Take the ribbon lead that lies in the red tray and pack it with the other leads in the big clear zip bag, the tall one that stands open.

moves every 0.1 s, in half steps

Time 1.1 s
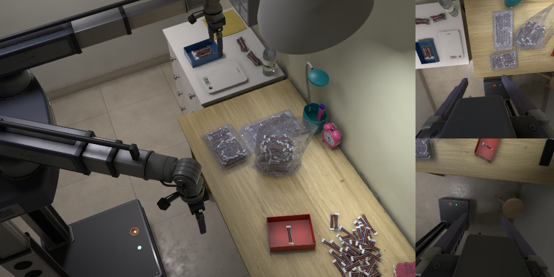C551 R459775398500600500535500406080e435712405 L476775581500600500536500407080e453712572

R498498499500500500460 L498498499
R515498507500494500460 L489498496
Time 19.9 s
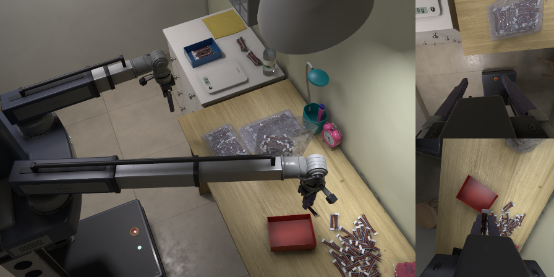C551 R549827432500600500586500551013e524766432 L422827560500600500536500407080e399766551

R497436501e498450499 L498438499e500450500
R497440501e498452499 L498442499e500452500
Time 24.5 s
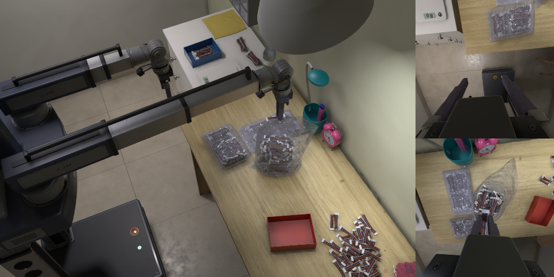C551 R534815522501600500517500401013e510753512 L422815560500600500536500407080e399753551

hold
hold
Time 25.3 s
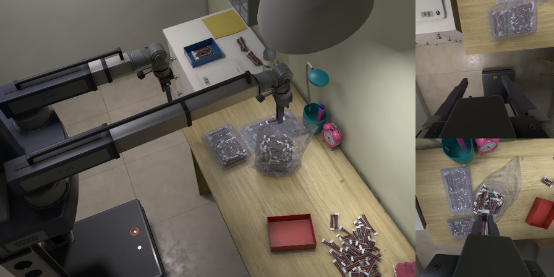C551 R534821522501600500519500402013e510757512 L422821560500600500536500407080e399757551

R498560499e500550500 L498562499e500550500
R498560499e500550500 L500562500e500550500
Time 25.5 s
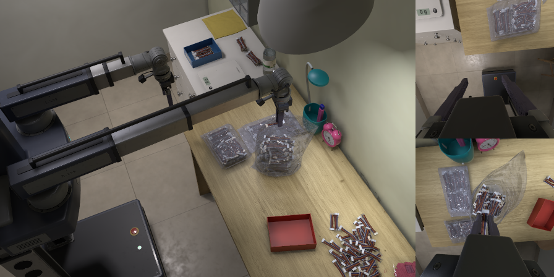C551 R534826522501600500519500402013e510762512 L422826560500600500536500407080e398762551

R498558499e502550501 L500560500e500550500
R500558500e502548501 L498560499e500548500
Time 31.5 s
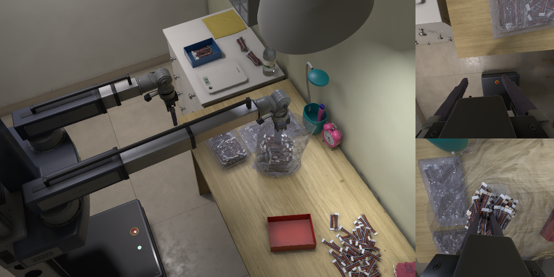C551 R534852522501600500519500402024e510789512 L422852560500600500536500407080e399789551

hold
hold
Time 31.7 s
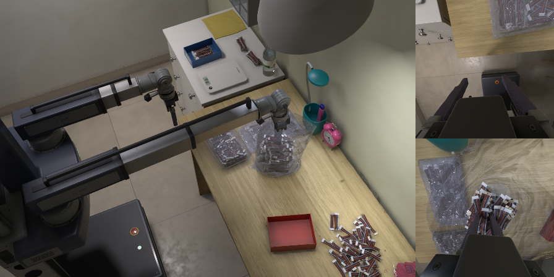C551 R534852522501600500519500402024e510789512 L422852560500600500536500407080e399789551

hold
hold
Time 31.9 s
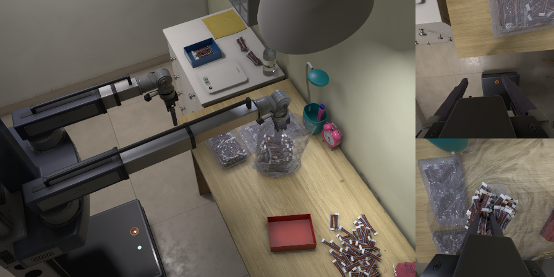C551 R534852522501600500519500402024e510789512 L422852560500600500536500407080e399789551

hold
hold
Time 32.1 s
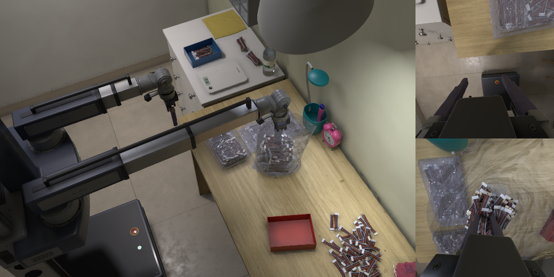C551 R534852522501600500519500402024e510789512 L422852560500600500536500407080e399789551

hold
hold
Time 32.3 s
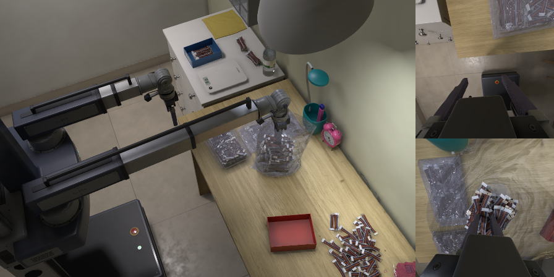C551 R534852522501600500519500402024e510789512 L422852560500600500536500407080e399789551

R499496497 L498496499
R499488497e500490500 L498488499e500490500
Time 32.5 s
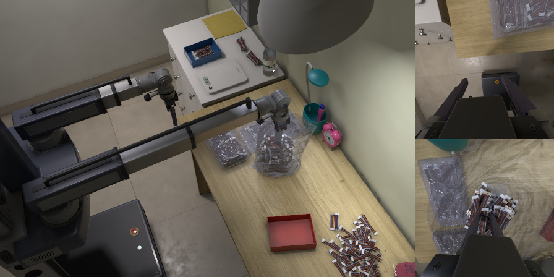C551 R534852522501600500519500402024e510789512 L422852560500600500536500407080e399789551

R498476499e500478500 L498476499e500478500
R500460500e500464500 L498462499e500464500
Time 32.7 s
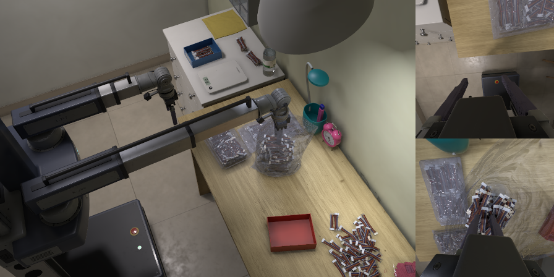C551 R534850522501600500519500402024e510787511 L422849560500600500536500407080e399787551

R500450500e500456500 L498450499e500456500
R498438499e500450500 L498440499e500450500
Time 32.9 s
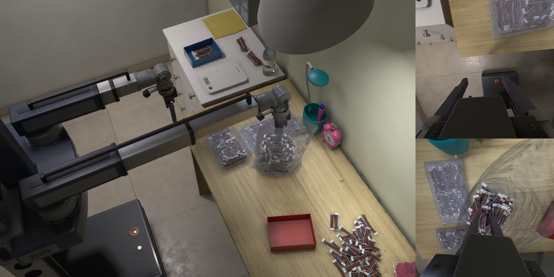C551 R534845522501600500519500402024e510783512 L422845560500600500536500407080e399783551

R498434499e498450499 L498434499e500450500
R498434499e500450500 L500434500e500450500
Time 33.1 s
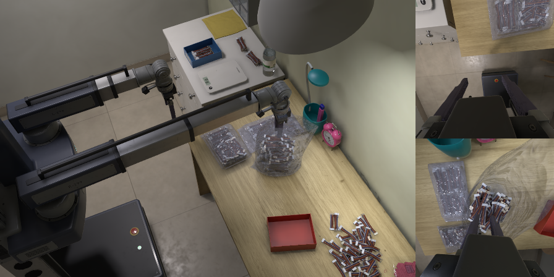C551 R534840522501600500519500402024e510778512 L422840560500600500536500407080e398778551

R500436500e500452500 L500436500e500452500
R498436499e500452500 L500438500e500452500
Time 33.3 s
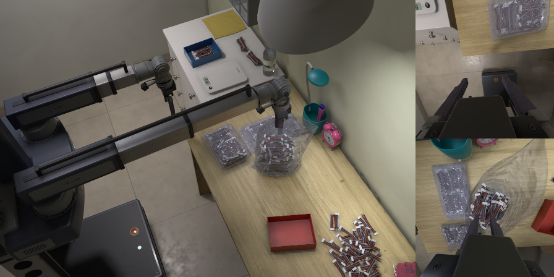C551 R534835522501600500519500402024e510773512 L422835560500600500536500407080e399773551

R498434499e500452500 L498436499e500452500
R498436499e500452500 L498436499e500452500
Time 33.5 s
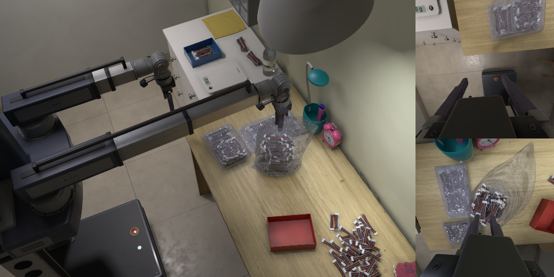C551 R534830522501600500519500402024e510768512 L422830560500600500536500407080e399768551

R498434499e500452500 L498434499e500452500
R498436499e500452500 L498436499e500452500
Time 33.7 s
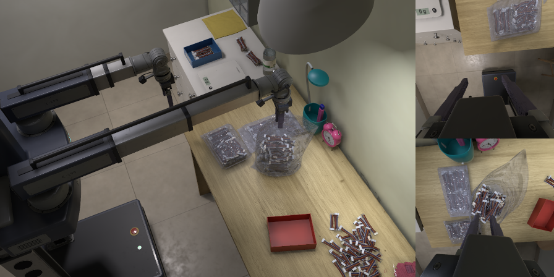C551 R534825522501600500519500402024e510763512 L422825560500600500536500407080e399763551

R498436499e500450500 L498436499e500450500
R500436500e500452500 L498438499e500452500
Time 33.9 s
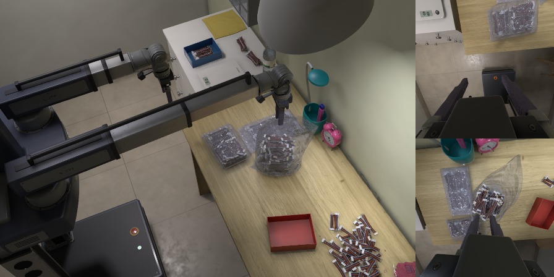C551 R534820522501600500519500402024e510758512 L422820560500600500536500407080e399758551

R500436500e500452500 L498438499e500452500
R498434499e500450500 L498434499e500450500
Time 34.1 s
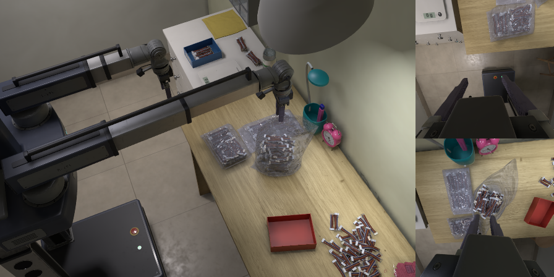C551 R534815522501600500519500402024e510753512 L422815560500600500536500407080e399753551

R498436499e500452500 L498438499e500452500
R498444499e500452500 L498444499e500452500
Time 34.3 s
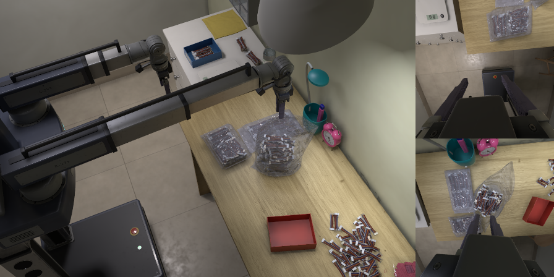C551 R534810522501600500519500402024e510748512 L422810560500600500536500407080e398748551

R498456499e500460500 L500456500e500460500
R499474497e500476500 L501474498e500476500
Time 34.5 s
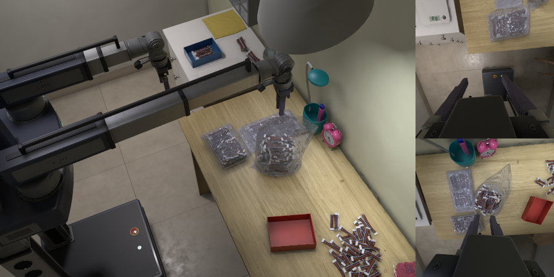C551 R534806522501600500519500402024e510743512 L422806560500600500536500407080e398743551

hold
hold
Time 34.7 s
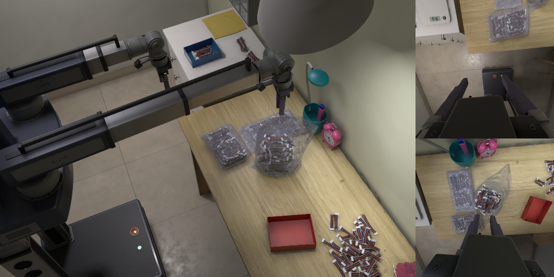C551 R534805521501600500519500402024e510742512 L422805560500600500536500407080e399743551

hold
hold
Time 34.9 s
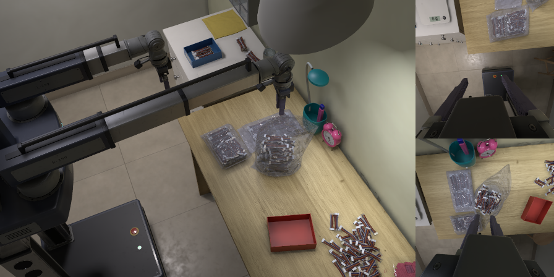C551 R534806521501600500519500402024e510743512 L422805560500600500536500407080e399743551

hold
hold
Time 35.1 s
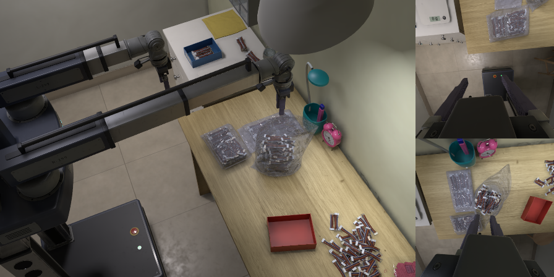C551 R534805521501600500519500402024e510743512 L422805560500600500536500407080e399743551

hold
hold
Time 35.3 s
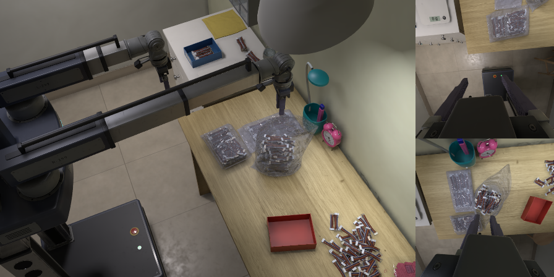C551 R534805521501600500519500402024e510743511 L422805560500600500536500407080e399743551

hold
hold
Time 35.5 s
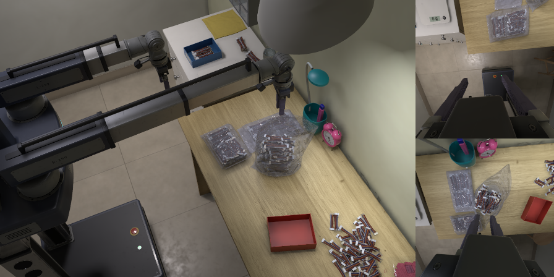C551 R534805521501600500519500402024e510743511 L422805560500600500536500407080e399743551

hold
hold
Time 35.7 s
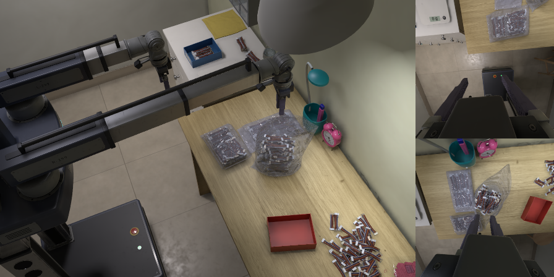C551 R534805521501600500519500402024e510743511 L422805560500600500536500407080e399743551

hold
hold
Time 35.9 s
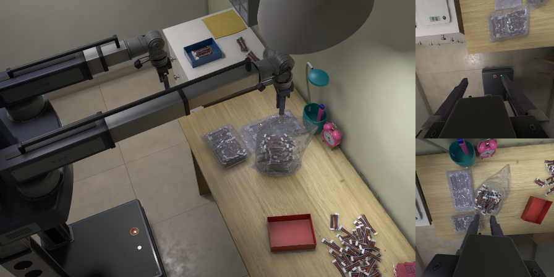C551 R534805521501600500519500402024e510743511 L422805560500600500536500407080e399743551

hold
hold
